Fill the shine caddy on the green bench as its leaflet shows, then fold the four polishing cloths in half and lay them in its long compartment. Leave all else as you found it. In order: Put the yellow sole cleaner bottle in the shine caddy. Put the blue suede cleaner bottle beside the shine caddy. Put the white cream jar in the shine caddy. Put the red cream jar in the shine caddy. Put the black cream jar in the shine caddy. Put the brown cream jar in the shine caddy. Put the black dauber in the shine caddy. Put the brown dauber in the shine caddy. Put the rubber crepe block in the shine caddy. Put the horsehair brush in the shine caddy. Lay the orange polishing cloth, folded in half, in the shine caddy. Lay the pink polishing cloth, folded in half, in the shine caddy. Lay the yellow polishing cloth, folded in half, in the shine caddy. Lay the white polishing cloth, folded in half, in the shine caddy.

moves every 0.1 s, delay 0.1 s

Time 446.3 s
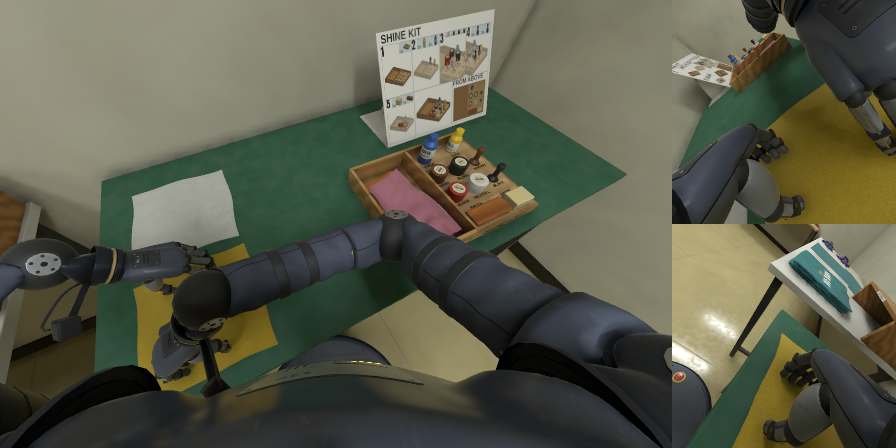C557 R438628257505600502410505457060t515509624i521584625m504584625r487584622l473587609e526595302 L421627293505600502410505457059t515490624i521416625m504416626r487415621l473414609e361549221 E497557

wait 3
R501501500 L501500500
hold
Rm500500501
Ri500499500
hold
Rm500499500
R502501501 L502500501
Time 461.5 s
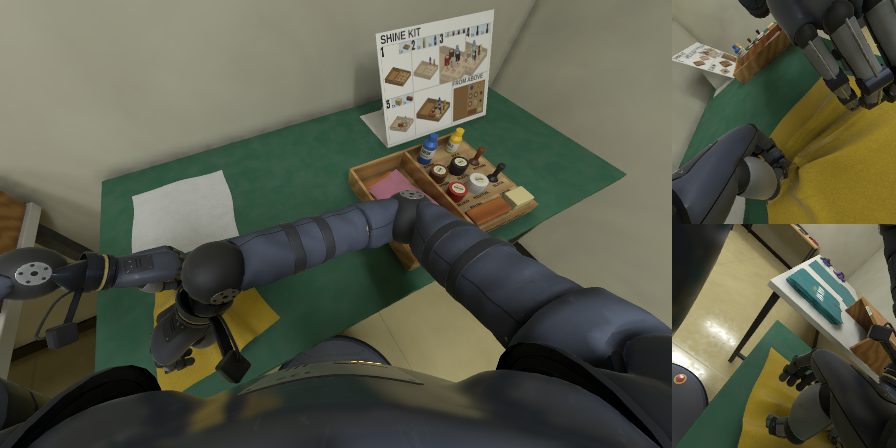C557 R442617260500600500412500452047t515516624i521577625m504578625r487578622l473580610e531588309 L417628291503600502413503450000t515446617i516439624m503445623r488443622l472441609e361547217 E497557

Lm501506497r500502500
Li501524490
Lm500503499r500502500l500502500
Lt504487491i496512495m500504499
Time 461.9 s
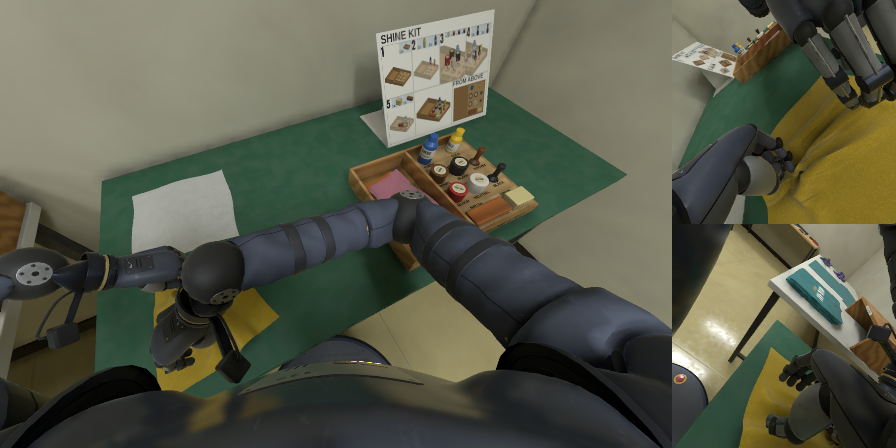C557 R442617260500600500412500452047t515516624i521577625m504578625r487578622l473580610e531588309 L417628291502600502413503450000t516434611i524453620m504449621r488445622l472443609e361547217 E497557

Lt503492495i496506498
Lt498525516i498490507m500497505r500506500l500506500
Li498492506m500497505
Lt501523513i499497503m500499503r500506500l501505500
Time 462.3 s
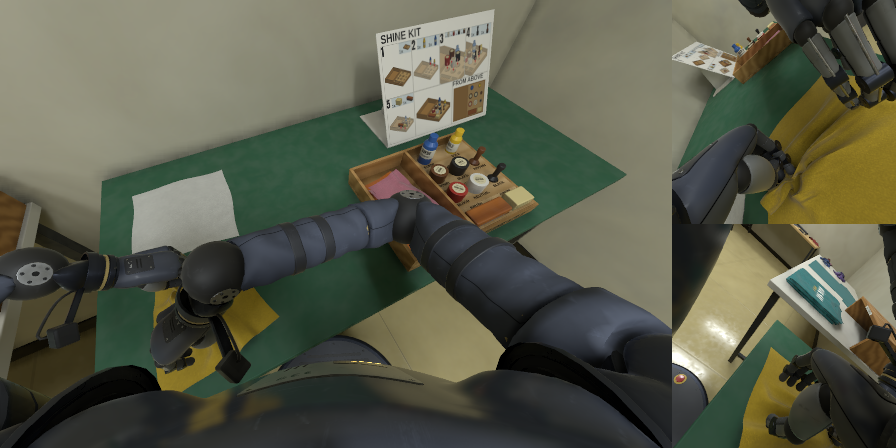C557 R442617260500600500412500452047t515516624i521577625m504578625r487578622l473580610e531588309 L417628291502600502413503450000t514432613i522450624m503450623r487449622l472447610e361547217 E497557

Lt501521510i499502500m501503501
Lt501520510i499504500
Li499504499
Lt502516507i498505498m501503499
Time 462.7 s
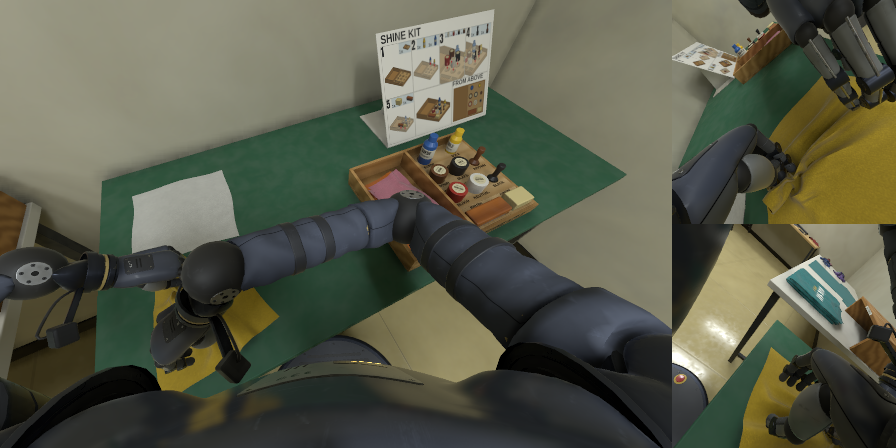C557 R442617260500600500412500452047t515516624i521577625m504578625r487578622l473580610e531588309 L417628291502600502413503450000t514434615i523448626m504451626r487453622l473451610e361547217 E497557

L500501500500500499500t503500499i497515493m501508496
L500499500t505487489i496523488m502512493
L501494501500500501500t506485488i496523488m502513493
L502489501t506488491i497518490m502510494r500499500
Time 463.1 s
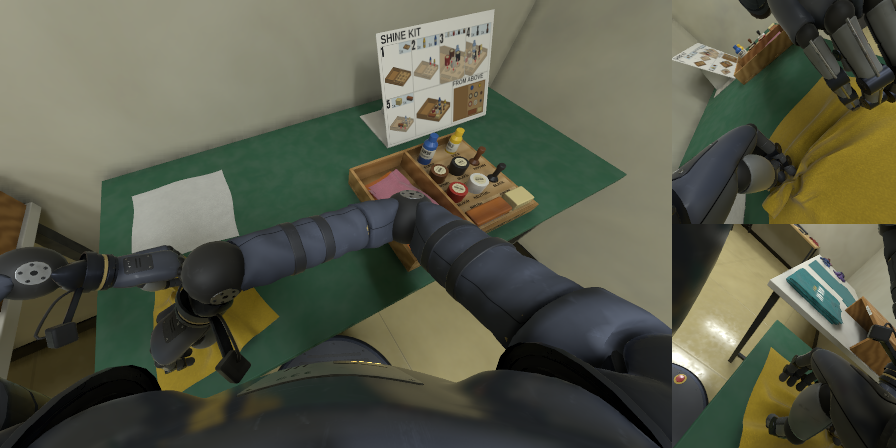C557 R442617260500600500412500452047t515516624i521577625m504578625r487578622l473580610e531588309 L418628291503600502413504450000t513432613i521454623m503455624r487453622l473451610e361547217 E497557

L502487501499500501500t504504502i499507496m501500498r500495500l499495500
L500489501499500501500t502524510i500495500m500489502r500489501l499492500
L499491501t500538513i500483503m499481505r500486500l500485500
L498492500t499533513i500488502m499482505r500492499l500494500
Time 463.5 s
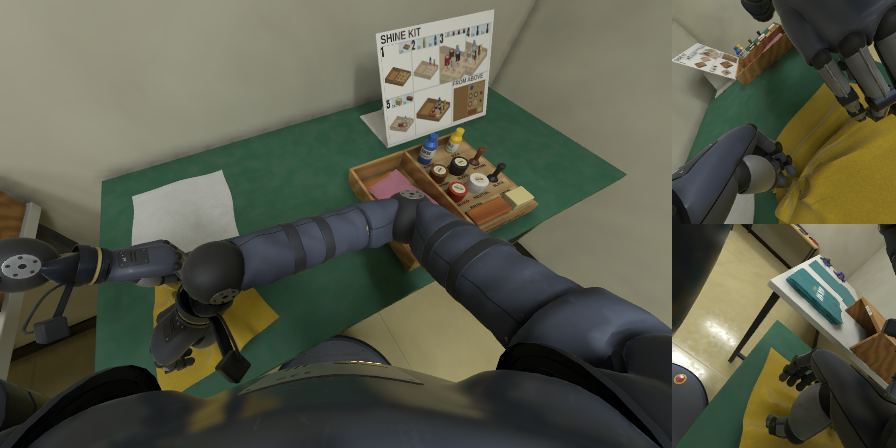C557 R442617260500600500412500452047t515516624i521577625m504578625r487578622l473580610e531588309 L418623291501600501413501450000t515433611i522453623m505459619r487446622l472445610e362546216 E497557

L498492500500500501500t499539514i502482502m498478506r500489499l500490500
L497493500t498536515i502486503m498483507r500497500l500497499
L495494499t498540515i503478503m497472508r500490500l501492500e502503495
L494495499499500500500t497538516i502483504m498478509r500499500l501498500
